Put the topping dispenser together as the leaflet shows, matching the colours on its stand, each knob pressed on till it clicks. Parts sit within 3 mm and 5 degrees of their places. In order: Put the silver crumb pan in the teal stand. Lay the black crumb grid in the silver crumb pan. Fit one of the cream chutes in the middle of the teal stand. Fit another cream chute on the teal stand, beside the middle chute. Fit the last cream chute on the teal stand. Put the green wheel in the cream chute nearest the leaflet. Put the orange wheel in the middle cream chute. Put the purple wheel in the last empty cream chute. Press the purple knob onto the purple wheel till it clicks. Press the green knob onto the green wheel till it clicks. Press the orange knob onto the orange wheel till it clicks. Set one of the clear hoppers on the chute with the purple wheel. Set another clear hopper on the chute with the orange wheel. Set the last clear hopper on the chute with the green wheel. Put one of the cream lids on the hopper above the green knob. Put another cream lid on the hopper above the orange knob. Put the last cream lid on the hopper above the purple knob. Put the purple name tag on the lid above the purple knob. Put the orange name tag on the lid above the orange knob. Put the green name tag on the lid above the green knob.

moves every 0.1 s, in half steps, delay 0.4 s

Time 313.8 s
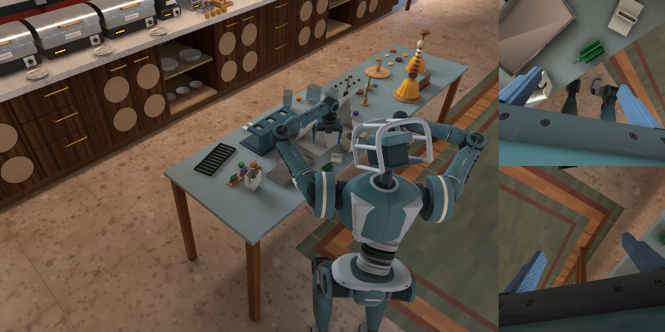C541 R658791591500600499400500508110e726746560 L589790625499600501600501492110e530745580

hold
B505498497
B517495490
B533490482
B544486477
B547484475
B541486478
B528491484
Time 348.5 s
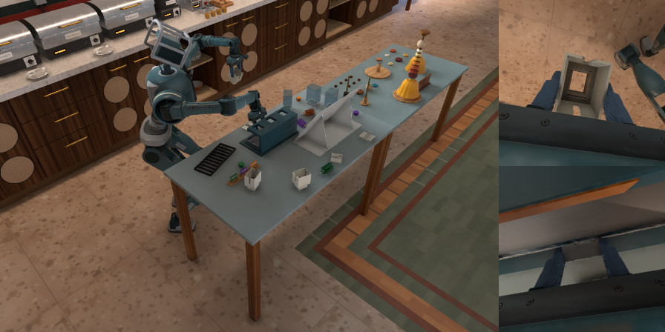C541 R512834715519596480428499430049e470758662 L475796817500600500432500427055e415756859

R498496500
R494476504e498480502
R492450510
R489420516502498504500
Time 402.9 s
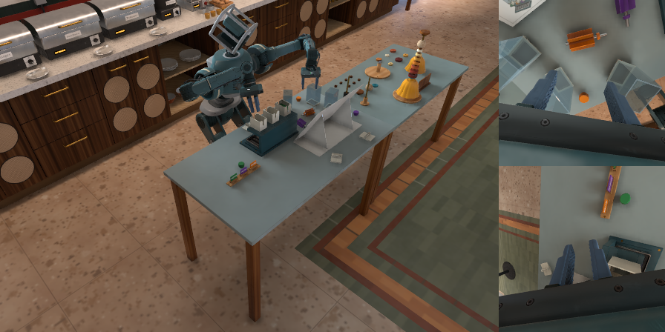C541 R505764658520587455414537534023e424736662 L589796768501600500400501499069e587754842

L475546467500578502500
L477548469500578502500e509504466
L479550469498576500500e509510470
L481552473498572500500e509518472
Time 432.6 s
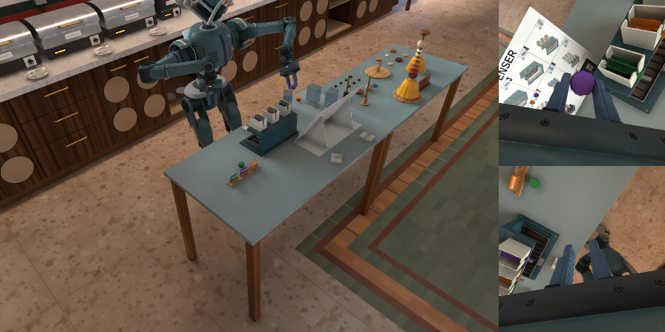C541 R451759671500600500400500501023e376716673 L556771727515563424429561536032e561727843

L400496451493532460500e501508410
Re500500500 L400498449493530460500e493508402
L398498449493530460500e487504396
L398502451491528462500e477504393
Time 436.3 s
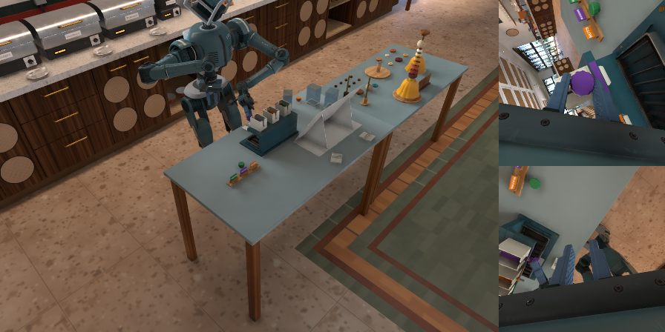C541 R451759671500600500400500501023e376716673 L497798693520535408543581540032e546751780

L508500494
L510500492
L510500490
L510502490
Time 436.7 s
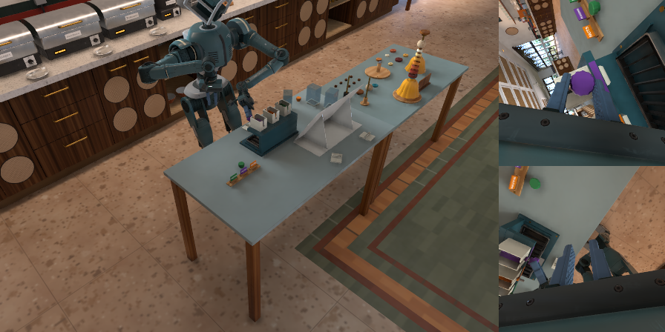C541 R451759671500600500400500501023e376716673 L497798693520535408543581540032e545750779

L516502488
L517504483
L521506481
L523506477
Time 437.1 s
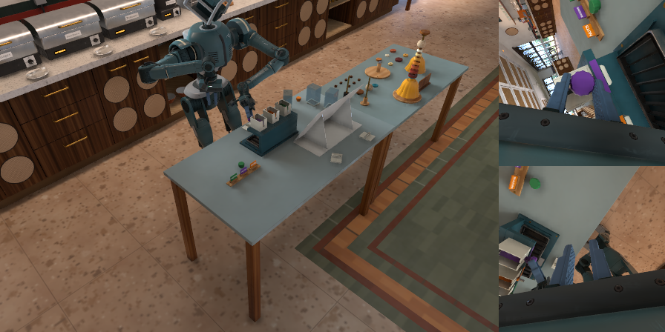C541 R451759671500600500400500501023e376716673 L499798692519535408543581540032e546749779

L525508475
hold
L527508475
hold
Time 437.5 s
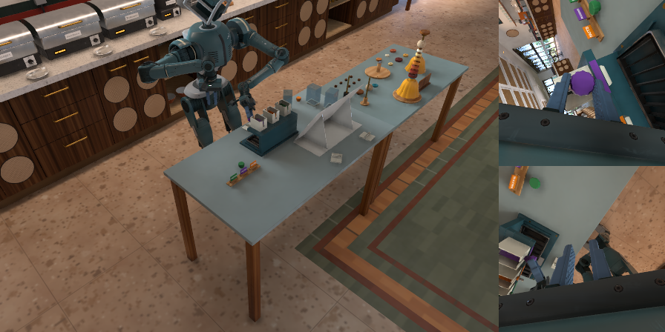C541 R450759672500600500400500501023e376716673 L499798692518535408543581540032e546749780

hold
L529508473500494498500
L531510471
L533510469
L533510469
L533510471
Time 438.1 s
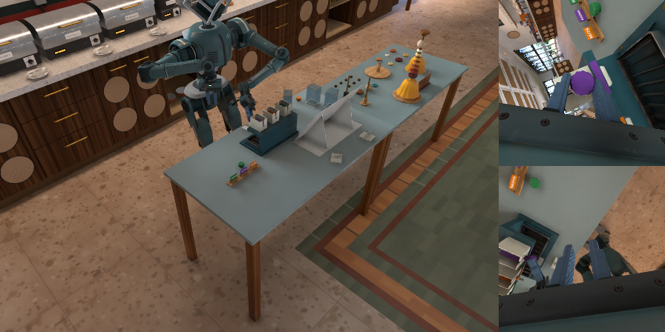C541 R450759672500600499400500501023e376716673 L499798692517536408543581539032e546749780

hold
hold
L522506485
L512500496
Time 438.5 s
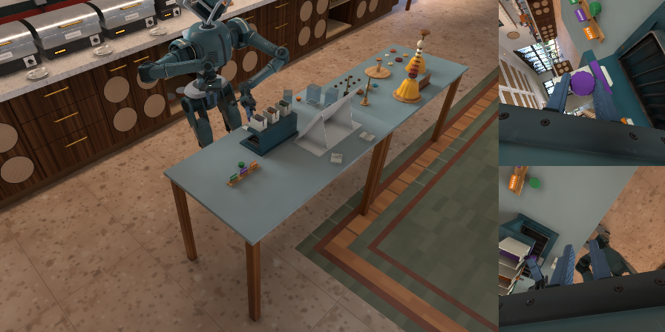C541 R450759672500600499400500501023e376716673 L499799691516536408543581539033e546749780

L504498500
L500498504
L494498506
L492500508
L494500506
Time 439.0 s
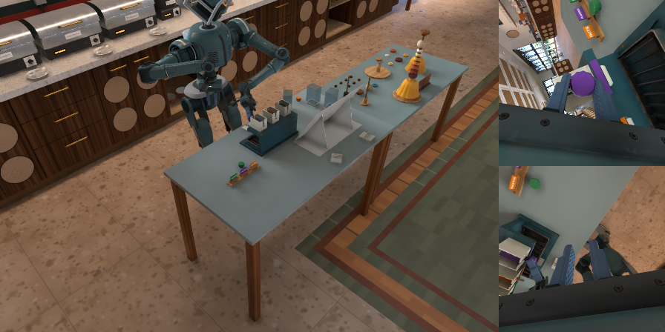C541 R451759671500600500400500501023e376716673 L500798691518536408543581540032e546749780

hold
hold
L502500498
L504500496
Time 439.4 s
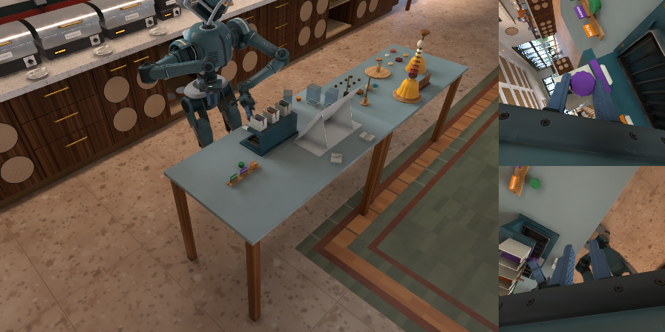C541 R451759671500600500400500501023e376716673 L499798692520535408543581540032e546750780

L504500496
hold
hold
L500500500
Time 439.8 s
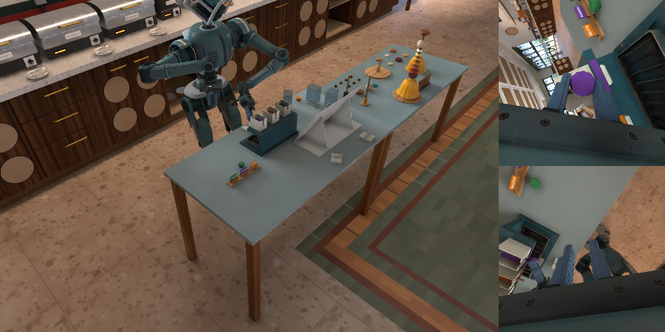C541 R451759671500600500400500501023e376716673 L499798692519535408543581540032e546750780

R500504498500498500534 L500500500500500500515
R506522488500492496500
R511546476500484492500
R517566465498470486500
R521578459493458480500
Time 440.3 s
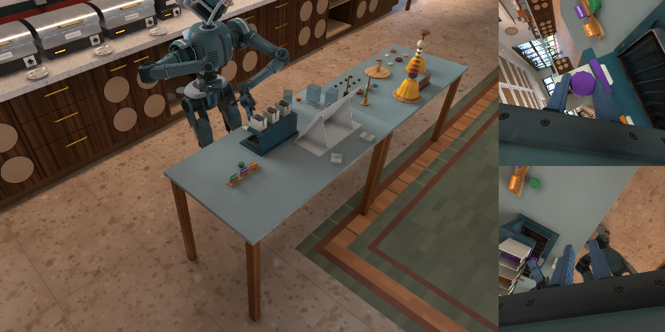C541 R451759671500600500400500501023e376716673 L499798691519535409542581540032e546750780

R521580459491450476500
R523576461489446474500 L500498504e500494498
R523570461485444474500 L497492520e506490504
R523568463481444473500 L495486538
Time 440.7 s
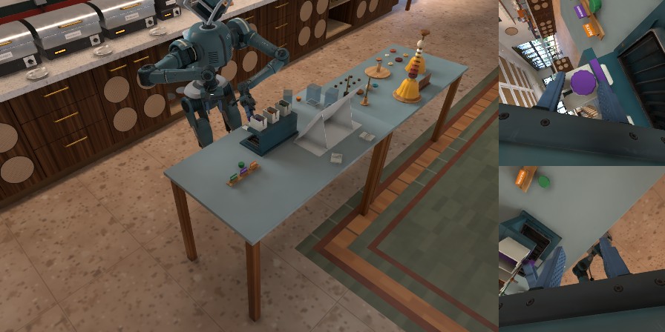C541 R454770665508600499402508484055e375719673 L499798691519535409542581540047e546750780

R523566465477444473500 L504482560504498506500
R525564467475444473500 L520482575510496514500
R525564467473446475500 L549490581519490523500e548466575
R525566467471448475500 L573500580529484533500e553452594
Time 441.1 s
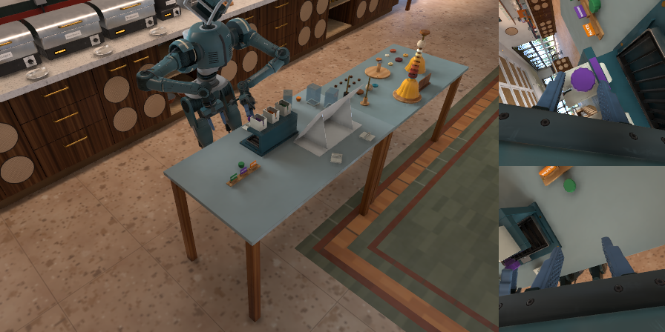C541 R459787657527596498419522446057e371726674 L499797694519535409542581540047e546749780

R529570465469450475500 L582506575535480539500e547440601
R531572465469454475500 L580506573537476541500e537436599
R535576467469460479500 L574506576539472541500e525438591
R537574471473468483500 L568506578539470539500e515442584
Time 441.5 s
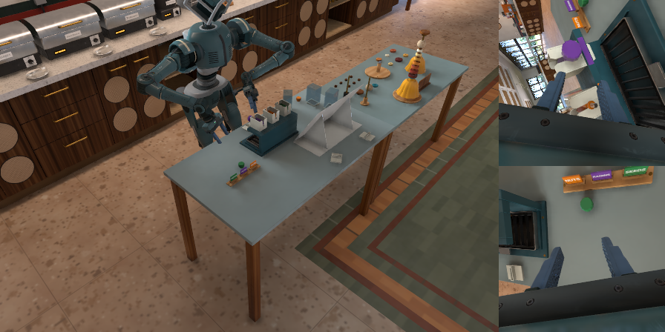C541 R464801649547588496452522415057e369731675 L506794710519547414529581551047e554744791

R535562479482480487500 L567506582541466537500e506444574
R532544489490490492500 L567504584543464533500
R520522495 L563502588543462529500
L563502592541462527500
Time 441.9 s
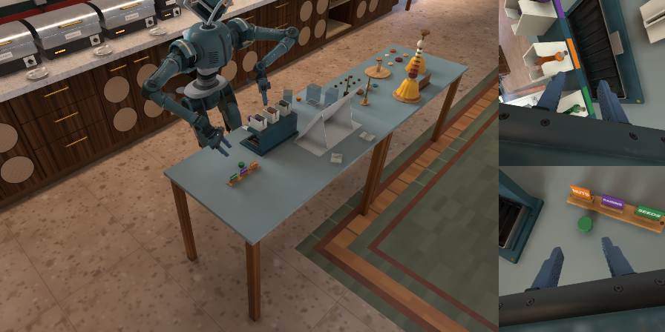C541 R471817642563578495484506401057e374737673 L523796727515574434495567574047e562732812

L565502596541462523500
L567502600541464517500
L567500600536468513500e488492550
L567500596532472509500
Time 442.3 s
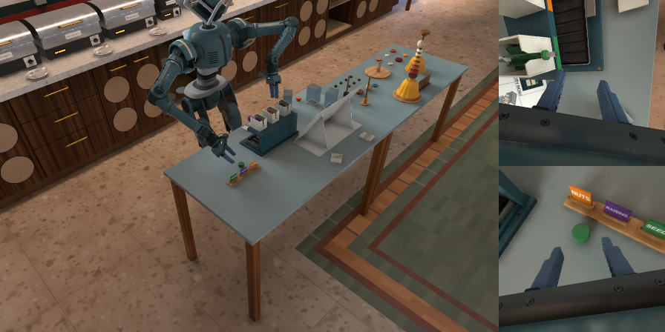C541 R476825640566574494491500400057e381745672 L536796746508593463460537584047e563722828

L558500576524480505500
L544500555516488503500
L525502529
hold
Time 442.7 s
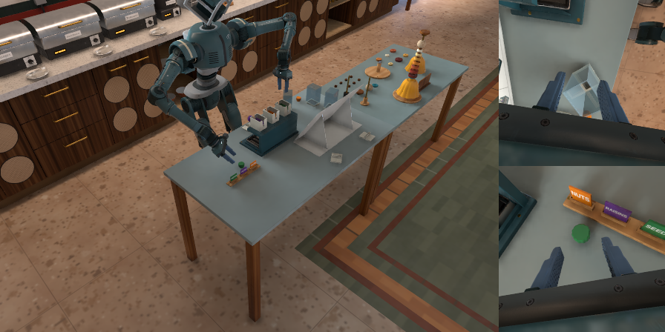C541 R476825640567574494491500400057e381745672 L550796767502599490436509576047e561720841

hold
hold
L502500500
hold
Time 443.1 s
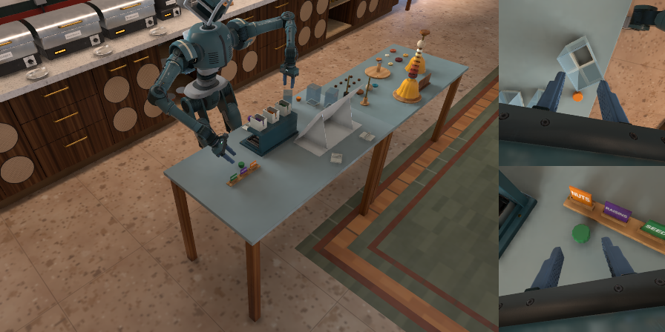C541 R476825640567574494491500400057e381745672 L557796776499600499430500571047e559721849

R502500500
hold
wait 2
R512514498
R526528497
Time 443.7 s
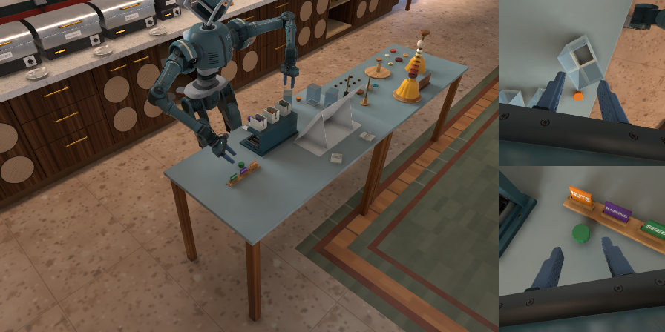C541 R477825640567574494491500400057e381745671 L558796776500600500430500572047e559721849

R536536499500498500500
R536538497
R530536497
R522526497
R512514500
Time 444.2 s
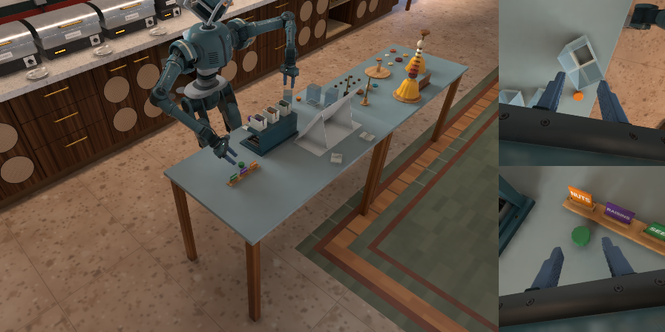C541 R479828639567574494491500400057e384747671 L558796776500600500430500572047e559721849

hold
hold
hold
hold
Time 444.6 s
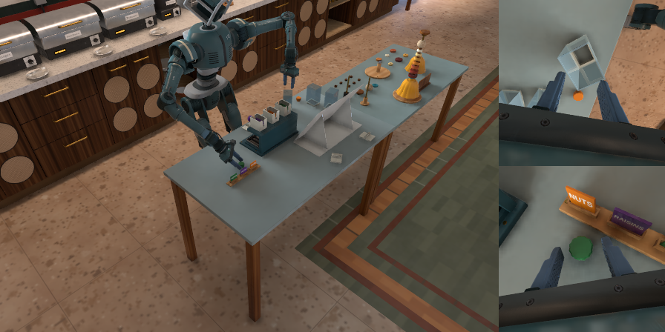C541 R486835639567574495492500400057e392753671 L558796776500600500430500572047e559721849

R500500500500500500460
R500500500500500500460
R500500500500500500460
hold
hold
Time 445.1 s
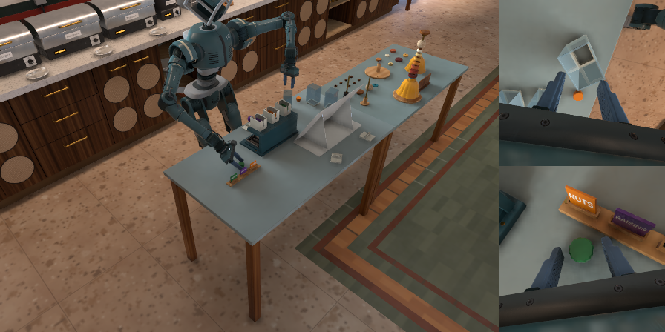C541 R486835639567574495492500400057e393754671 L558796776500600500430500572047e559721849

hold
R500484500498500498500
R502454500
R502420500496496494500e474450493
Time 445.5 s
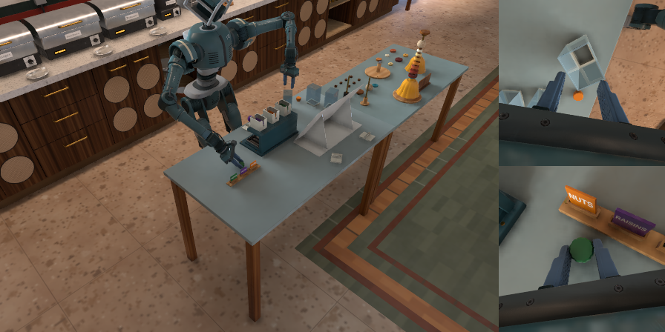C541 R486835639567574495492500400033e393754671 L558796776500600500430500572047e559721849

R504392504492490488500
R504376510489486484500
R508372514485482480500
R513370520481480477500
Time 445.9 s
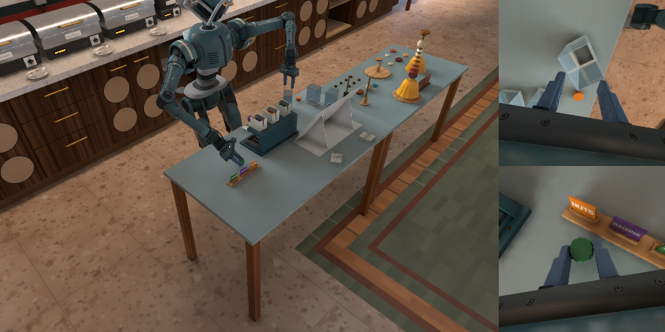C541 R487829639568573494492499400033e391751670 L558796776500600500430500572047e559721849

R515374530479480475500
R519382543477480473500
R524392557475480469500
R530414577473482467500
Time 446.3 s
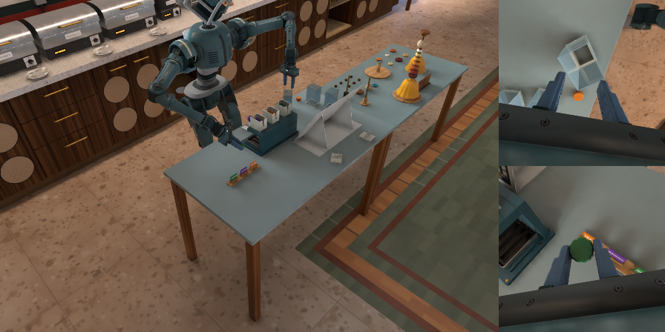C541 R488802641577564495503489401033e381741671 L558797776500600500430500572047e559721848

R539446595471484467500e492492502
R539472591475486473500e512476492
R526488561485490482500e522458487 L500500500
R513496538492494488500e522458489 Le498494498
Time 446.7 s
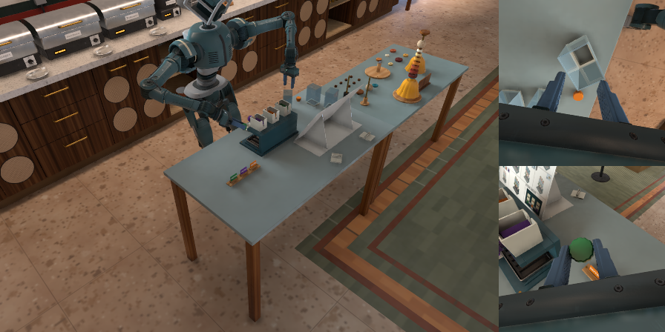C541 R492777652589545497512469406033e372737674 L558796776500600500430500572047e559721848

R507498528494496492500
R507500524494498494500
R509498526492498492500
R511500526492498492500
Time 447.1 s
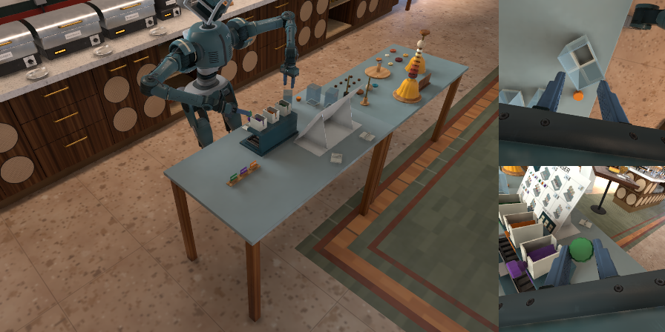C541 R498772667596528499513453413033e374732673 L558796776500600500430500572047e559720848

R511500526494498492500
R509498526494496492500
R516496550486494486500
R531494585475494475500e548526486 Le500500502
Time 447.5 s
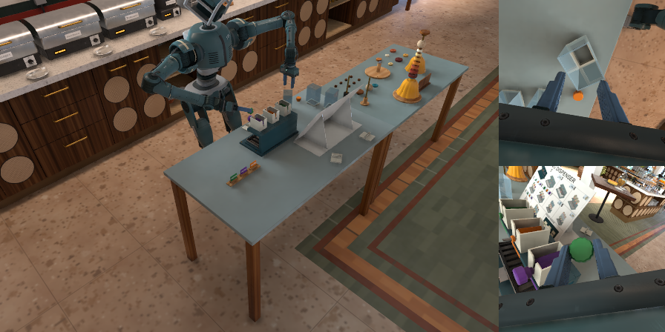C541 R500771673597523499512447416033e377727671 L558796776500600500430500572047e559720848

R539492607469494469500e570540484
R540492615469496467500e588544483 Le502506500
R538496615469498467500
R538508613469500469500
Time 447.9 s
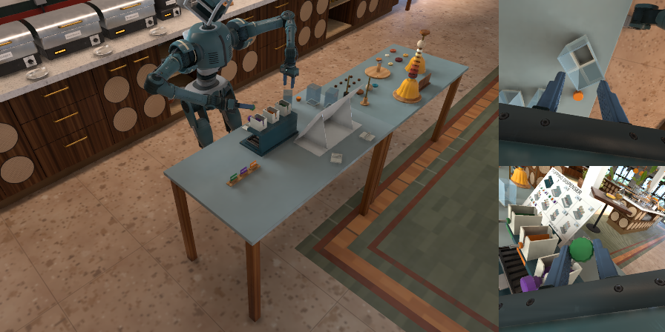C541 R503771682599514501509439421033e381728670 L558796776500600500430500572047e559720848

R535530603471500469500
R529562587475502473500e599592533
R520588565479502477500e579592542
R511602542481502481500e558588548
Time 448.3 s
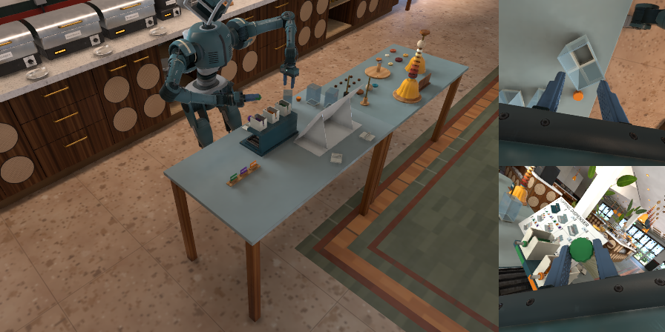C541 R511770707599490502494422438033e399737667 L558796777500600500430500572047e559721848

R505596522486502486500e537570543
R500576510492502492500
R500548502496502496500
R500520500
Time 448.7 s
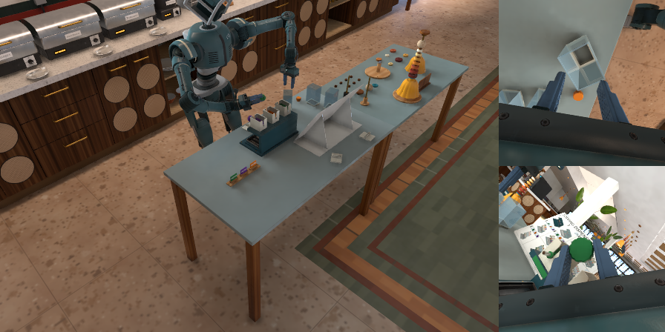C541 R517785724596471505477415453033e420757673 L558797776500600500430500572047e559721848

hold
hold
B500501500
B501506500
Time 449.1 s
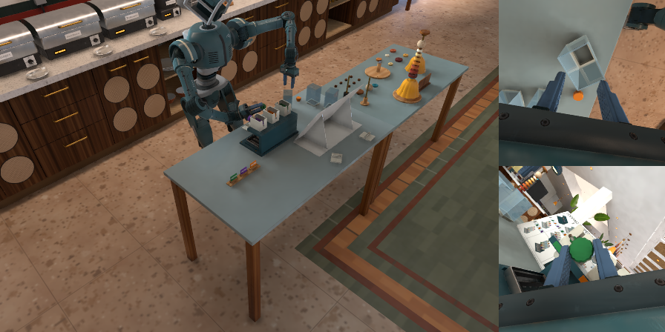C541 R517799726594465505470414458033e426769681 L558796776500600500430500572047e559721848

B501514500
B500522499
B500526499
B500524499
B500517500
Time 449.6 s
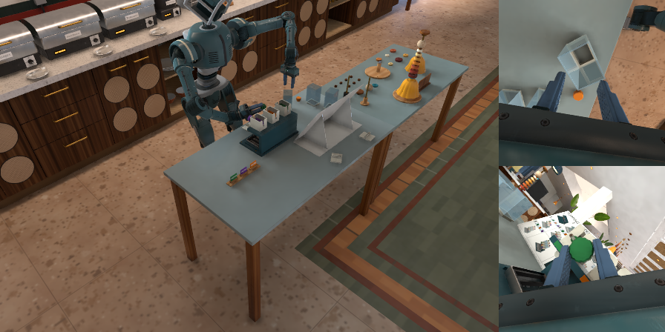C541 R518798726594465505470414458033e426769682 L558796777500600500430500572047e560721849

hold
hold
hold
hold
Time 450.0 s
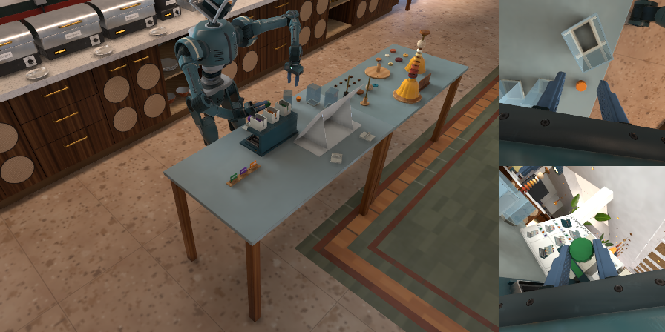C541 R525798733594466505471414459033e433769689 L566797784500600500430500572047e567721856

hold
hold
hold
R506494500
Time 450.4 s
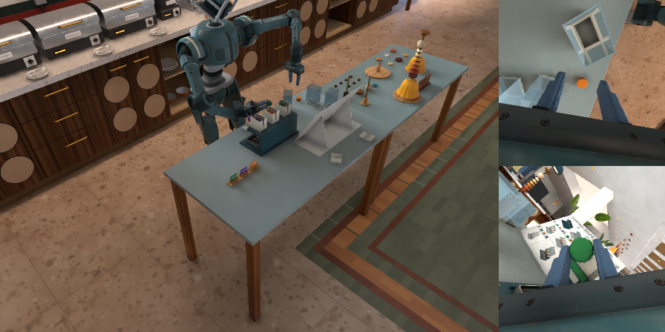C541 R526798734594465505470414458033e435769690 L567796785500600500430500572047e568721857

R512490498502500502500
R512492496
R510498492
R512500488
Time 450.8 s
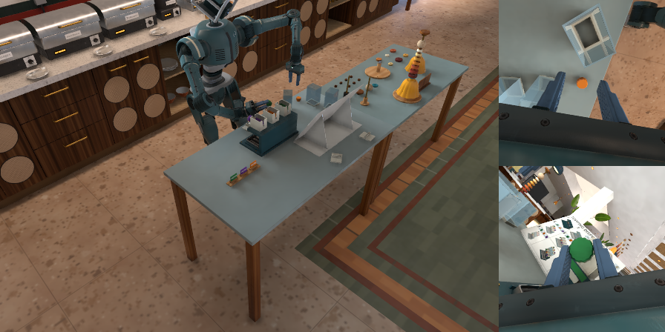C541 R526798734594466505471414458033e435769690 L567796785500600500430500572047e568721857

R515500484
R515500484
R514500488
R512500496
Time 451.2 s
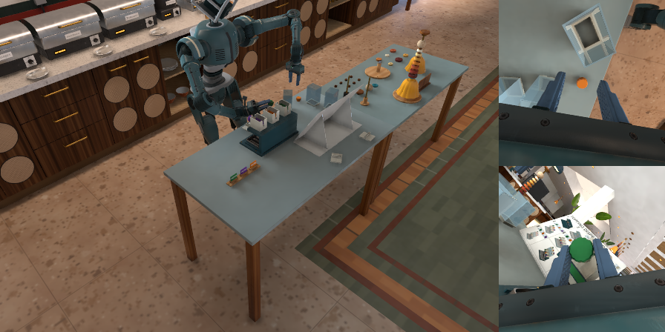C541 R529797733594466504471414458033e435768689 L567796785500600500430500572047e568721857

R510500500
R510500502500506502500
R508502506500510502500
R504500504500516500500
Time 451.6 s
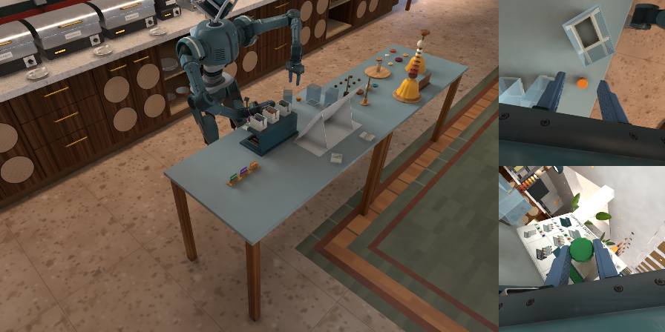C541 R532797730594466505471414457033e436767689 L567796785500600500430500572047e568721857

R504500500500522500500
R504500496500520500500
R504500492500516500500
R504500492500510500500
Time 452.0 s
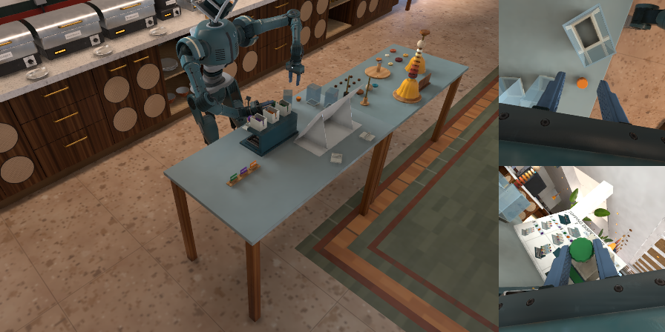C541 R534797731594467499470414459033e437769691 L567796785500600500430500572047e568721857

hold
hold
hold
R502500496
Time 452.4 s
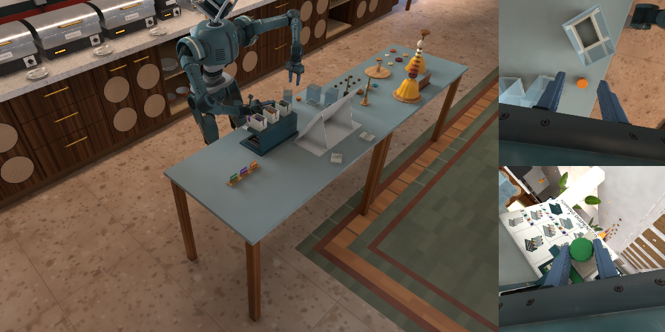C541 R535797730593467487465414464033e438773694 L567796785500600500430500572047e568721857

R506498494e508492498
R508500492
R510502492
R510502490
R514504486
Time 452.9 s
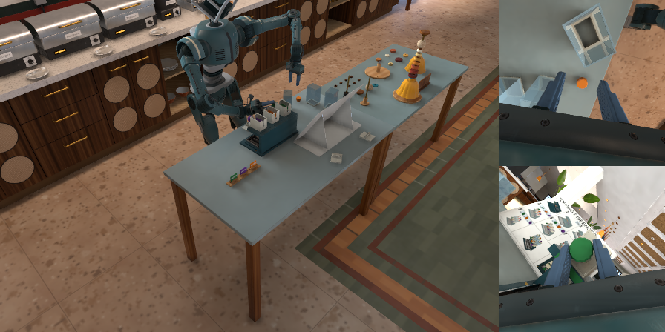C541 R535797729593467486464414464033e438773694 L567796785500600500430500572047e568721857

R517506481
R519508479500502502500
R523510477
R525510473
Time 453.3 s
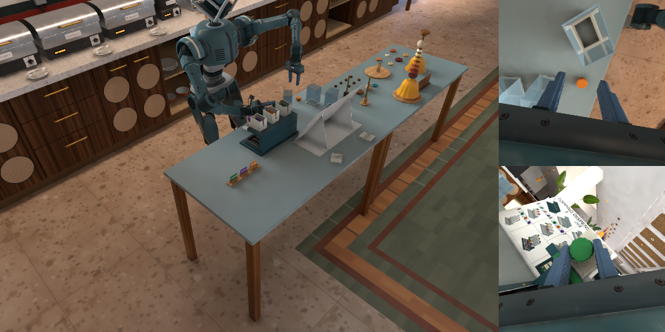C541 R536797728593466487464414464033e439772694 L567796785500600500430500572047e568721857

hold
R527508473
hold
hold
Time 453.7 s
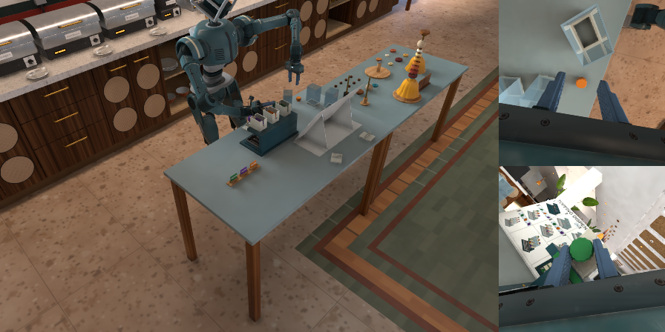C541 R536797728593465488463415464033e439773694 L566796785500600500430500572047e568721857

R529510471
R531510469
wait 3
R517506483
R508502494
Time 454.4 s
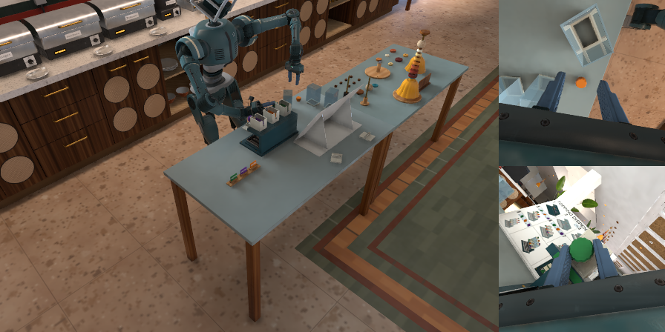C541 R536797728592464489462415464033e439773694 L566796785500600499430501572047e568721857

R502500500
R498500502
R494500506
R492500508
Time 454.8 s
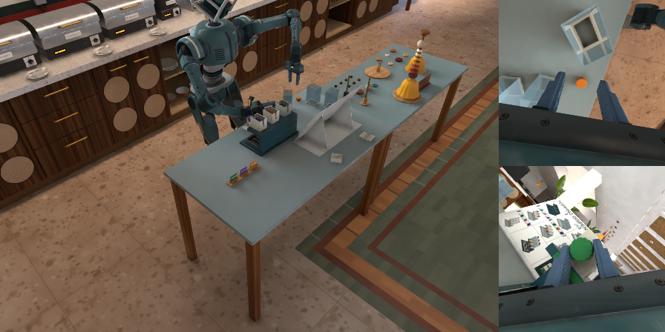C541 R536797728593465488463414464033e439773694 L566796785500600500430500572047e568721857

hold
hold
R496502504
R494502504
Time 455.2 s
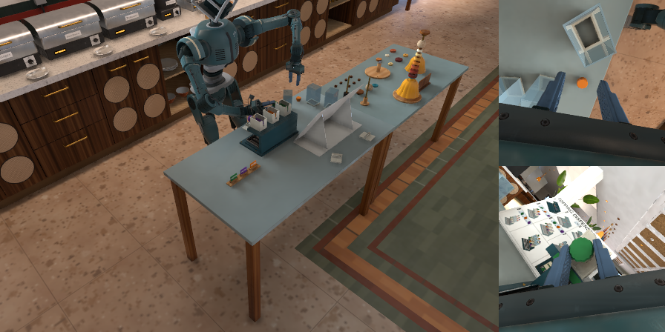C541 R535797729593467486464414464033e438773694 L567796785500600500430500572047e568721857

hold
hold
R500502500
R504502496
hold
R502500496
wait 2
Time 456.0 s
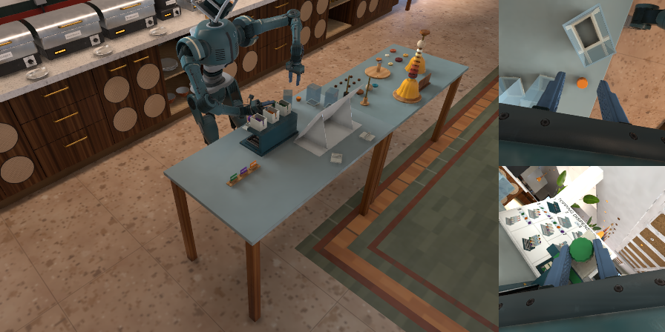C541 R535797729593466486464414464033e438773694 L567796785500600500430500572047e568721857

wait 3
R500502500
hold
hold
R498502500500500500515 L500502514500484496508
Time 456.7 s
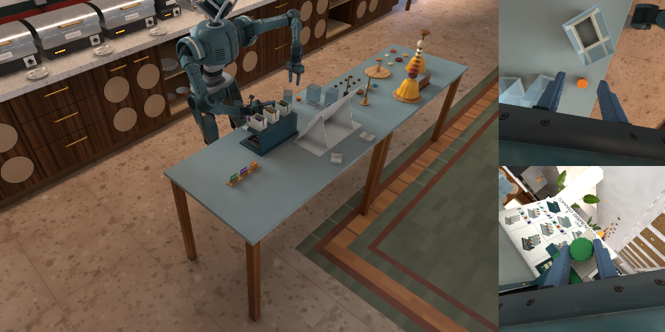C541 R535797729593467486464414464033e438773694 L567796785500600500430500572047e568721857

L503504528498466490500
L509508534496450486500
L515510534495438482500
L517514529493432482500
R498500500 L517516523489430480500
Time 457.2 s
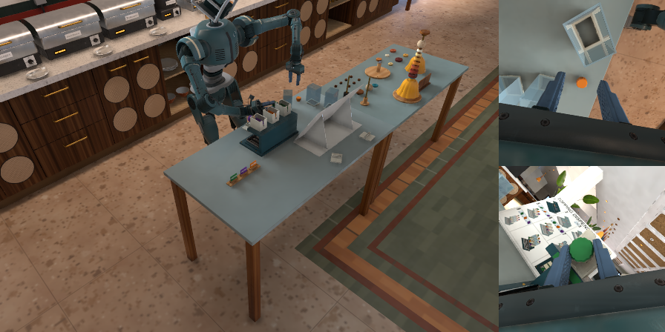C541 R535797728593466486464414464036e438773694 L567797786501600500427501569052e568721858

R482506503e494498496 L515518522485430480500
R462512505502500500500e484500493 L513522520483430483500
R446510508506498502500 L511526518481432483500
R442500506512496506500 L508528514479432483500
